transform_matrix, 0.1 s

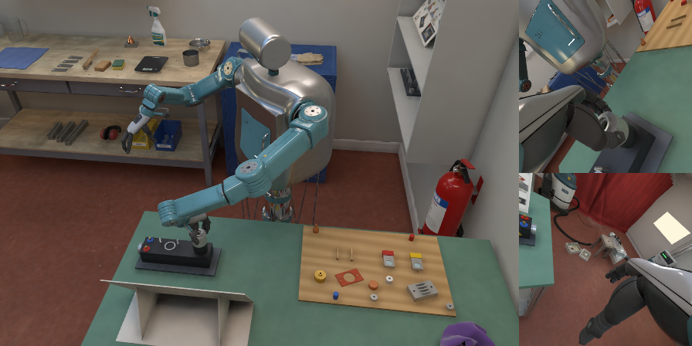R 471 -314 250, 0 0 -100, 100 0 0, 96, tips 15 -12 123, 21 106 124, 4 106 125. L 473 178 151, 0 0 -100, 89 46 0, 42, tips 24 -19 124, 24 -75 125, 7 -78 125. Base. Camera 866 1157 1283, -43 -64 -64, -83 56 -1
right matrix: -0.001 1.000 0.001 0.471 1.000 0.001 -0.001 -0.314 -0.001 0.001 -1.000 0.250; gripper: 0.096; thumb: 0.015 -0.012 0.123; index: 0.021 0.106 0.124; middle: 0.004 0.106 0.125
left matrix: -0.460 0.888 -0.001 0.473 0.888 0.460 -0.004 0.178 -0.003 -0.003 -1.000 0.151; gripper: 0.042; thumb: 0.024 -0.019 0.124; index: 0.024 -0.075 0.125; middle: 0.007 -0.078 0.125
base: 0.000 0.000 0.000

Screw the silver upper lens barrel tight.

right matrix: -0.001 1.000 0.000 0.472 1.000 0.001 0.000 -0.315 0.000 0.000 -1.000 0.249
left matrix: -0.537 0.844 -0.002 0.475 0.844 0.537 -0.005 0.173 -0.003 -0.004 -1.000 0.151; gripper: 0.043; thumb: 0.023 -0.018 0.124; index: 0.023 -0.076 0.125; middle: 0.005 -0.079 0.125
